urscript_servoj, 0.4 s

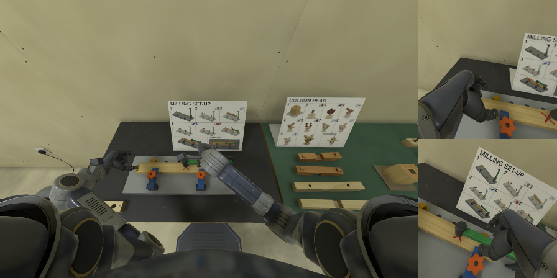R joints 14 15 -64 106 -9 -80 58, 408 48 127, 0 25 -97, 100 -1 0, 26, tips 15 18 124, 15 77 125, 7 43 70, -10 41 61, -22 40 55. L joints 18 -1 37 108 48 -85 -9, 392 344 142, 28 -58 -77, -90 -44 0, 36, tips 15 -11 124, 15 -82 125, 7 -43 74, -10 -40 66, -21 -39 60. Torso joints 715. Base. Head 0 54. Camera 105 1 716, 58 0 -81, 0 -100 0
servoj([0.2377, 0.2628, -1.1253, 1.8530, -0.1554, -1.3980, 1.0207]) # right
rq_move(185) # right
set_thumb([0.015, 0.018, 0.124]) # right
set_index([0.015, 0.077, 0.125]) # right
set_middle([0.007, 0.043, 0.070]) # right
set_ring([-0.010, 0.041, 0.061]) # right
set_little([-0.022, 0.040, 0.055]) # right
servoj([0.3110, -0.0178, 0.6534, 1.8833, 0.8459, -1.4813, -0.1638]) # left
rq_move(159) # left
set_thumb([0.015, -0.011, 0.124]) # left
set_index([0.015, -0.082, 0.125]) # left
set_middle([0.007, -0.043, 0.074]) # left
set_ring([-0.010, -0.040, 0.066]) # left
set_little([-0.021, -0.039, 0.060]) # left
set_torso([0.715])
set_base([0.000, 0.000, 0.0000])
set_head([-0.0006, 0.9501])

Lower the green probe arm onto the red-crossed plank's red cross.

servoj([0.3058, 0.3144, -1.0113, 2.0761, 0.1109, -1.4357, 1.0210]) # right
rq_move(182) # right
set_thumb([0.015, 0.017, 0.124]) # right
set_middle([0.006, 0.043, 0.073]) # right
set_ring([-0.010, 0.041, 0.064]) # right
set_little([-0.021, 0.039, 0.060]) # right
servoj([0.3113, -0.0163, 0.6538, 1.8836, 0.8451, -1.4832, -0.1631]) # left
rq_move(158) # left
set_thumb([0.016, -0.012, 0.124]) # left
set_base([0.000, 0.000, -0.0001])
